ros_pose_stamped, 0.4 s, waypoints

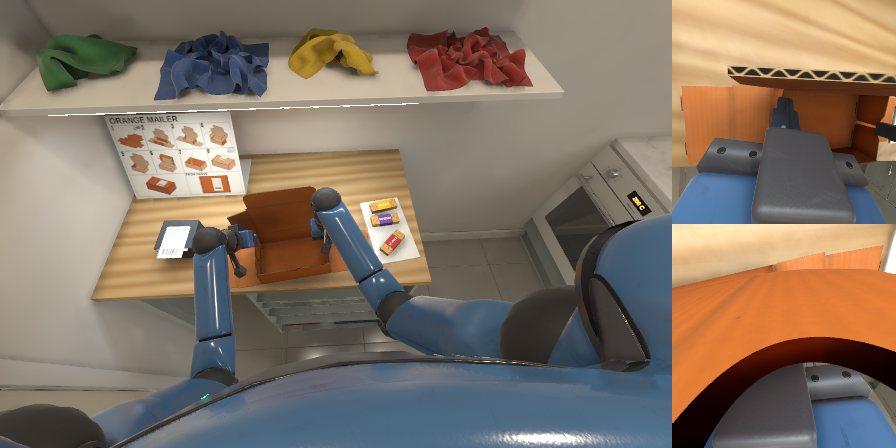R 504 -74 71, 0 1 -100, -4 -100 -1, 0. L 555 158 86, 44 -27 -86, -15 -96 22, 0. Base. Camera 96 -14 854, 51 -11 -85, -21 -98 0
right_pose: {position: {x: 0.5043, y: -0.0737, z: 0.0706}, orientation: {x: -1.000, y: 0.021, z: 0.002, w: 0.003}}
right_gripper: {position: 0.0000}
left_pose: {position: {x: 0.5555, y: 0.1578, z: 0.0863}, orientation: {x: 0.962, y: -0.046, z: 0.236, w: 0.128}}
left_gripper: {position: 0.0000}
base: {forward: 0.0000, left: 0.0000, turn_left: 0.000}

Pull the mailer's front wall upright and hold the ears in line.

right_pose: {position: {x: 0.5044, y: -0.0744, z: 0.0653}, orientation: {x: -1.000, y: 0.021, z: 0.001, w: 0.002}}
left_pose: {position: {x: 0.5197, y: 0.1560, z: 0.0862}, orientation: {x: 0.999, y: -0.026, z: 0.034, w: 0.018}}
left_gripper: {position: 0.0340}
base: {forward: 0.0001, left: 0.0000, turn_left: 0.000}
